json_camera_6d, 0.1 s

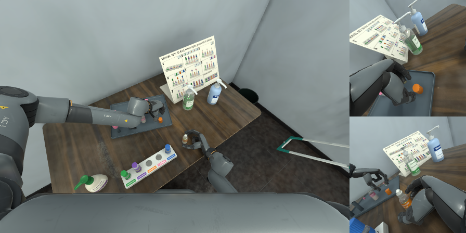R 62 123 739, -89 2 46, 26 -81 52, 55, tips 17 11 124, 27 82 124, 6 82 124, -13 40 67. L -93 -8 789, 0 55 84, -50 73 -47, 34, tips 17 -21 124, 26 -72 125, 6 -72 125, -13 -40 67. Base. Head 0 57. Camera 726, 0 -55 -84
{"right": {"position": [0.062, 0.123, 0.739], "rotation": [-0.389, -0.580, -0.716, 0.256, -0.814, 0.521], "gripper": 0.055, "thumb": [0.017, 0.011, 0.124], "index": [0.027, 0.082, 0.124], "middle": [0.006, 0.082, 0.124], "ring": [-0.013, 0.040, 0.067]}, "left": {"position": [-0.093, -0.008, 0.789], "rotation": [0.867, 0.419, -0.270, -0.499, 0.725, -0.475], "gripper": 0.034, "thumb": [0.017, -0.021, 0.124], "index": [0.026, -0.072, 0.125], "middle": [0.006, -0.072, 0.125], "ring": [-0.013, -0.040, 0.067]}, "base": [0.000, 0.000, 0.000], "head": [-0.002, 0.994]}

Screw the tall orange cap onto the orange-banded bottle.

{"right": {"position": [0.062, 0.123, 0.739], "rotation": [-0.389, -0.579, -0.717, 0.254, -0.815, 0.521], "gripper": 0.055, "thumb": [0.017, 0.011, 0.124], "index": [0.026, 0.083, 0.125], "middle": [0.006, 0.082, 0.124], "ring": [-0.013, 0.040, 0.067]}, "left": {"position": [-0.092, -0.008, 0.789], "rotation": [0.867, 0.419, -0.270, -0.499, 0.725, -0.475], "gripper": 0.034, "thumb": [0.017, -0.021, 0.124], "index": [0.025, -0.071, 0.125], "middle": [0.006, -0.072, 0.125], "ring": [-0.013, -0.040, 0.067]}, "base": [0.000, 0.000, 0.000], "head": [-0.002, 0.993]}
